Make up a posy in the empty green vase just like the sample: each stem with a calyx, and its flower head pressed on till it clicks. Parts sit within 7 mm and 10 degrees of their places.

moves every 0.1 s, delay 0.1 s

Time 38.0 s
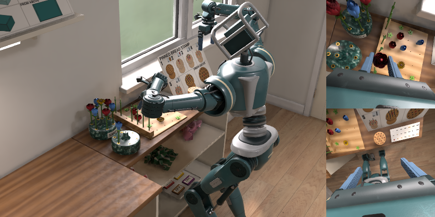C531 R561715769501600500561500579110e622684806 L475769702459586531561500579038e491713610

L499503500e500499500
hold
hold
hold
hold
L501500499
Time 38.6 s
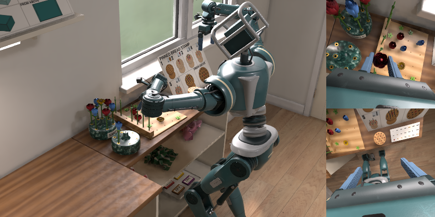C531 R560715769501600500561500579110e622683806 L475770702459585532561500579038e491712610

hold
L500502499
L500505499
L500507500
L500508500
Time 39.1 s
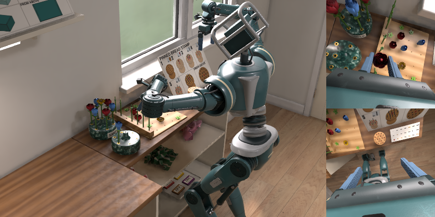C531 R561715769501600500561500579110e622683806 L475772701459585532561500579038e491713610

L500510500
L500512499
L500511499
hold
hold
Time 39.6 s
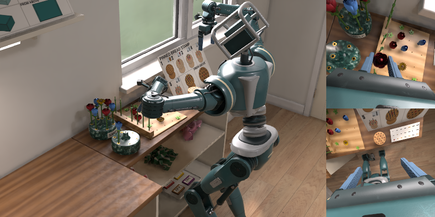C531 R561715769501600500561500579110e622683806 L475773702458585533561500579038e491714610

L501494498
L501480498
L499464500499495500500
L499458497499490500500
L496466487500487499500
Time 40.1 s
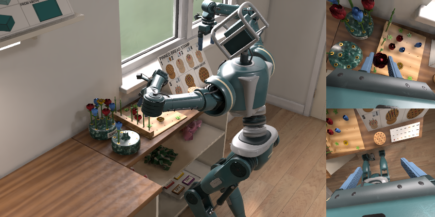C531 R561715769501600500561500579110e622683806 L475760701457586528555500584038e492710610

L491478475500484499500
L487490463500482500500e513506479
L485500455500482500500
L484504451499482500500
L483505449499482499500
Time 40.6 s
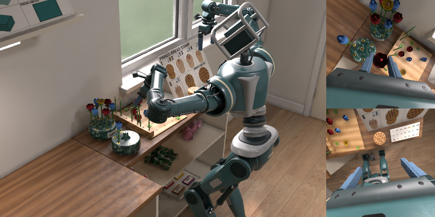C531 R561715769501600500561500579110e622684805 L468755680451586513525499597038e500716598

L483505449500483500500
L484506451499483500500
L488505460499486500500
L491503471499490500500
L495501485500494500500
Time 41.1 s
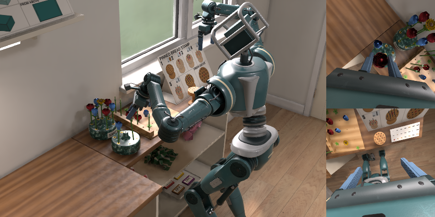C531 R560715769501600500561500579110e622684805 L461757658450587500499500600038e509727588

hold
hold
hold
L500501500
hold
L500500500
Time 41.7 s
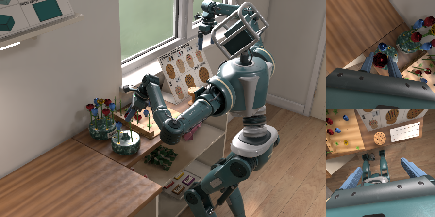C531 R560715769501600500561500579110e622684805 L460757655450586498495500600038e511729587

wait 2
L500501500500500503500
L499502500501500506500
L499503499501500506500
L500504499501500504500
hold
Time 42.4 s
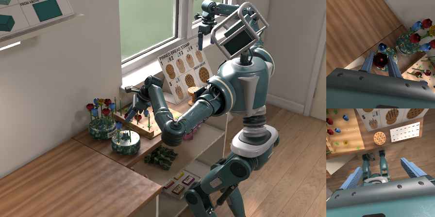C531 R561715769501600500561500579110e621684805 L460758655444583499495499600038e513730586

L500501500500500501500
L500500500
hold
hold
L500504500
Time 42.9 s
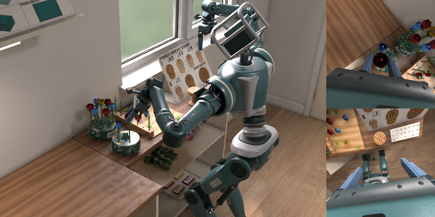C531 R560715769501600500561500579110e621684805 L460759655443582499496498600038e513731585

L500509501
L500514500
L500516500
L500516500
L500514500
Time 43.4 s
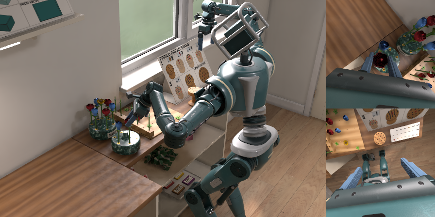C531 R560715769501600500561500579110e622684805 L460765655442582499495498600038e514731585

L500512500e502506500
L500508501e501505499
L500504501e500501500
Le500499499
hold
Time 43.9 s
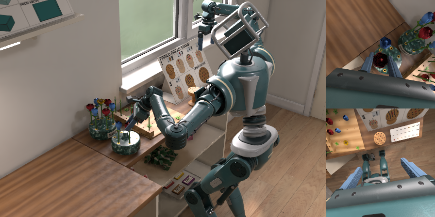C531 R560715770501600500561500579110e622684806 L460770655442582499495498600038e515733585

hold
hold
hold
L500500500500500500511
hold
hold
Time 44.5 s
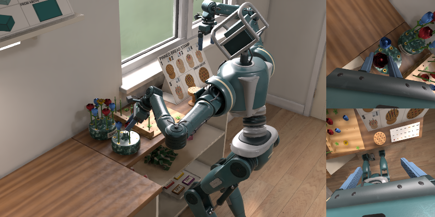C531 R560715769501600500561500579110e621684805 L460770655442582499496498600043e515733585

hold
L500495500
L500484500
L500472500500499499500
L502466501501497496500
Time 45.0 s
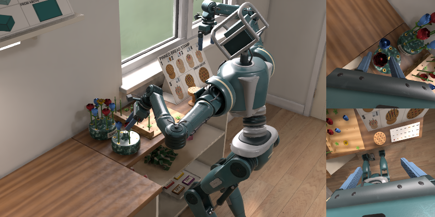C531 R560715769501600500561500579110e621684805 L460765655443582499495498600049e514732585

L505469509502494493500
L511483524502492490500
L515497537502492490488
L517507543503492491500e471463533
L519513545503492491500
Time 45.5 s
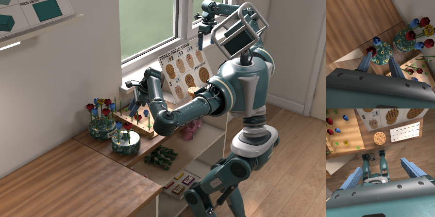C531 R560715769501600500561500579110e621684805 L466755668456590496482496598040e499716598

L519514545503493491500
L519516547503493490500
L518515547503493491500
L519516546503493491500
L518518545503493491500e486491545
